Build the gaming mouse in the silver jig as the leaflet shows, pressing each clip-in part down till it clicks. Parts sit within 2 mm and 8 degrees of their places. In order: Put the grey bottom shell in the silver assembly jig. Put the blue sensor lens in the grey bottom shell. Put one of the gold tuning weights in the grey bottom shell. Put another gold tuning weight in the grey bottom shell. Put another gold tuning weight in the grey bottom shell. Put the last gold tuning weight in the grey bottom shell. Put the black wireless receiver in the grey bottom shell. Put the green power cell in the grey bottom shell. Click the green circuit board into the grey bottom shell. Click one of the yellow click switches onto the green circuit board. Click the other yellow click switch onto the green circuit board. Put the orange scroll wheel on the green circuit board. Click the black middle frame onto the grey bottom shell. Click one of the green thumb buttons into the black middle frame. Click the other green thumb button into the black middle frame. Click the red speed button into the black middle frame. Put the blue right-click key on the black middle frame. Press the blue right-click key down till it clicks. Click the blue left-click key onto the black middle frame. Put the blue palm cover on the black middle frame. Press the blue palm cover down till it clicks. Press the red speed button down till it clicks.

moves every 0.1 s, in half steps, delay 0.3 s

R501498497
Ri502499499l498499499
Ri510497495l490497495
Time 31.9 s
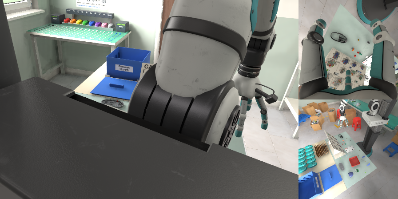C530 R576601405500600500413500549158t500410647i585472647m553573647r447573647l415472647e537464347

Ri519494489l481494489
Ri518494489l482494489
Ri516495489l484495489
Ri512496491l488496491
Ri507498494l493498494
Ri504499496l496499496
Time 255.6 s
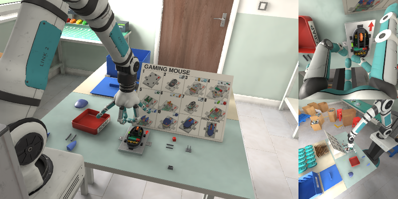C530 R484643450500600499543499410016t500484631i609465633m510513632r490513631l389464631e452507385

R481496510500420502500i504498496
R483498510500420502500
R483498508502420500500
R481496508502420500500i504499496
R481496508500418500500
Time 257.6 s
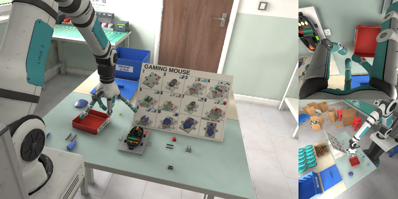C530 R463641463500600500456500590019t500482633i611464631m510514632r489514632l387463629e444509391

R497498528500420502500
R506498544500432502500
R520500560502448500500
R543506580502470500500
R560518591
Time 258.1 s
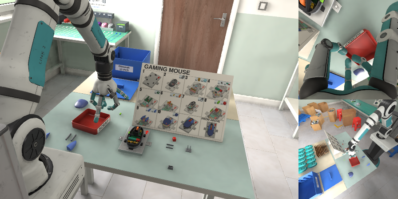C530 R461641470500600500406500535019t500482633i611464631m510514632r489514632l387463629e444513396

R555544575
R539566549
R520564522
R506550503
R502526498
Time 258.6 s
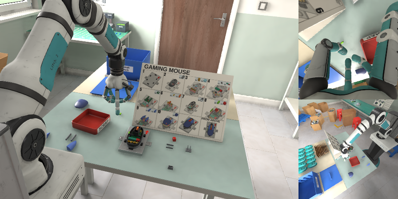C530 R472649492499600499401499516019t500482633i611464631m510514632r489514632l387463629e451530412

R500508496
hold
R502498498500500500500
hold
hold
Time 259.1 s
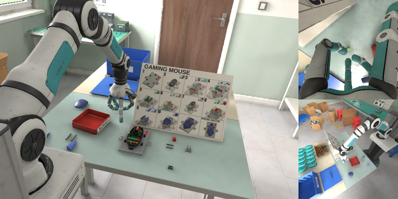C530 R474658494500600500401500517019t500482633i611464631m510514632r489514632l387463629e452534414

hold
R500518498
R500536500
R500538500
R500526498
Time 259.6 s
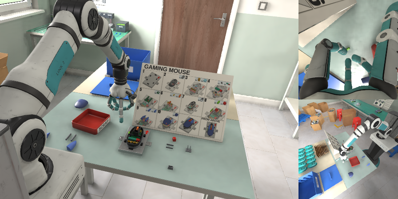C530 R474659494500600500401500517019t500482633i611464631m510514632r489514632l387463629e452535415

R502512498
hold
hold
R500498498
hold
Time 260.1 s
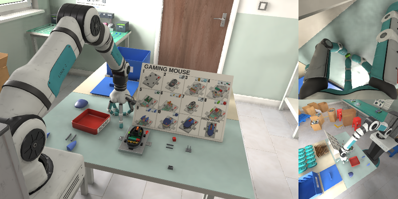C530 R474666494500600500401500517019t500482633i611464631m510514632r489514632l387463629e453539417

hold
Rt500502500i502499498m499499500r501499500
Rt500505500m497496500r503497500
Rt500505500
Rt500505500m497496500r503496500
Rt500505500m497496500r503496500
Rt500505500m497496500r503496500
Rt500505500m497496500r503496500
Rt500503498m498498498r501498498l501500501
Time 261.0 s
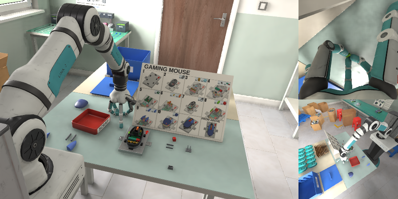C530 R474666494500600500401500517009t500488633i611464631m508510633r492511632l387463629e453539417

Rt500507493i499500501m495494493r504494494l504501504
Rt500512488i496501503m492491489r507491490l506502505
Rt500512488i493502505m492490489r508490490l506502505
Rt500512489i493502505l506502505
Ri494502505l506502505
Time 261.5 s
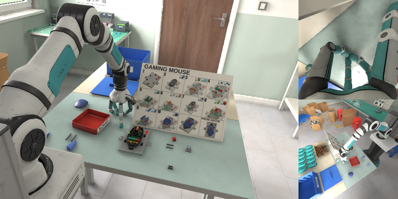C530 R474666494500600500401500517005t500491633i610464632m506508633r493509633l389464630e453539417

Ri494502504l506502505
Ri494502504l506502505
Ri494502505r508491491l506502505
R500494498i494502504
R500488498
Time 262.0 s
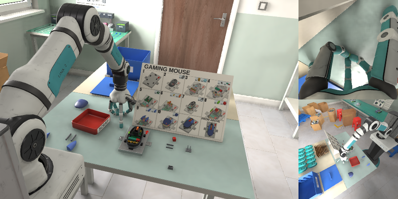C530 R474666494500600500401500517005t500491632i605466636m506508633r493509633l394466635e453539417

R500486498
R502482498
R502462496
R499438488
R494426460
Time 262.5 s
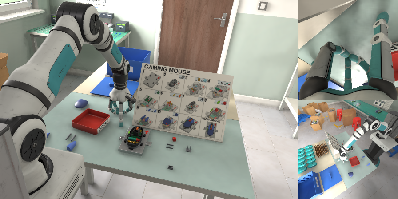C530 R474663494500600500401500517005t500491632i595469643m506508633r493509633l400467640e452537416

R490430431500502500500
R487454407
R490480390500502500500i505498496m492489488r508492491
R502494385498502500500
R518498388498502500500
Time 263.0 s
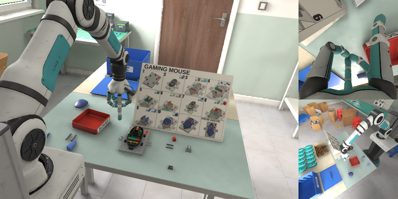C530 R472647483500600501402500518005t500491632i594469644m506508633r493509633l400467640e450520403

R543500396
R560502406498502500500
R561514424498504500500
R551528441
R531536465
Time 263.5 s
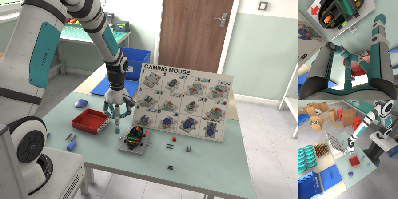C530 R478646454500600501402500519005t500491632i594469644m506508633r493509633l400467640e452509388

R513536485r509493492
R502522496
R500506498
hold
hold
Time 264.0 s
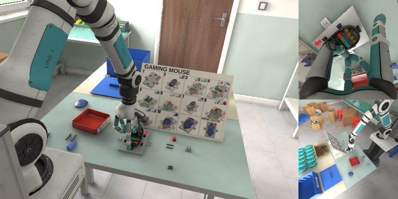C530 R487655443500600500402500521005t500491632i594469644m506508633r493509633l400467640e457511389

hold
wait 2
R498504500502500500500
R498508500
R498508498
R500506498
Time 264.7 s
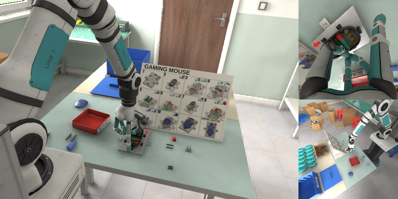C530 R487655443500600500402500521005t500491632i594469644m506508633r493509633l400467640e457511389

R500504498
R502502498
Rm492488487r509494493
R500500498
hold
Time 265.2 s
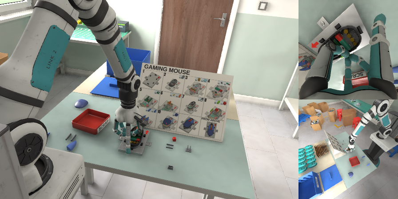C530 R487657443500600501402500521005t500491632i594469644m506508633r493509633l400467640e458512390

hold
Rt500509492i504499497m493491491r506495495
Rt500503497i502500499m497497497r502498498
Rt500499500i501500500m500501500r499500500
Rr499501500
Rt500499500m501501500
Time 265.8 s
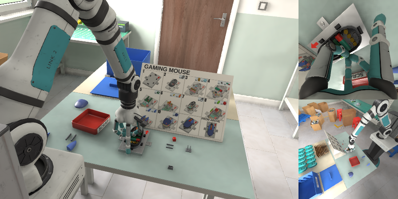C530 R487658443500600501402500521005t500491632i594469644m507508633r494509633l400467640e458512390

Rt500499500m501501500r500501500
Rt500496500i504498497m502502500r499502500l497499498
Rt500493500i509497494m503504500r498504500l494498495
Rt500495500i513496491r498503500l491497493
Ri512496490m501502500
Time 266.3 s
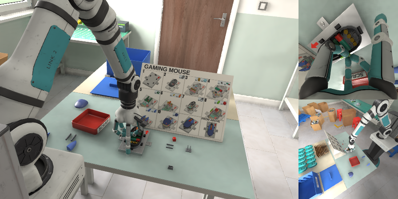C530 R487658443500600501402500521008t500489633i595469643m508510633r492511633l400467640e458512390

Ri509497493
Ri507498494m500500499r500500499l496499497
Ri506498494l496499496
Rl496499496
hold
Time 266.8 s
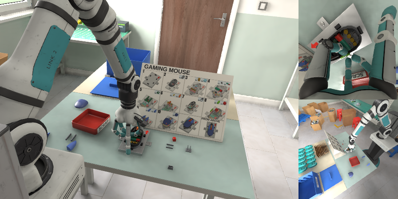C530 R487658443500600501402500521017t500484633i608465634m510513633r490514633l392465634e458512390

Ri504499496
R500492498i504499496
R498486498
R490488501
R480496502
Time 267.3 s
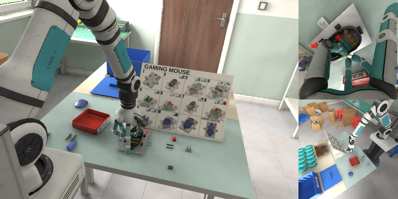C530 R487657443500600501402500521017t500484633i609464632m510513632r491514632l388464630e458512390

R482500502
R490502501
R496504498
R500506498
R500506498
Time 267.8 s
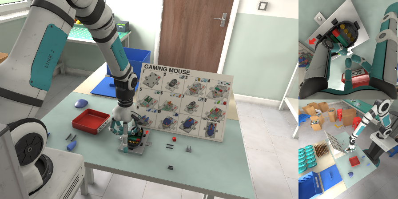C530 R483656444500600501402500521017t500484633i609464632m510513632r491514632l388464629e456511390

R500506498
hold
hold
hold
R500496498
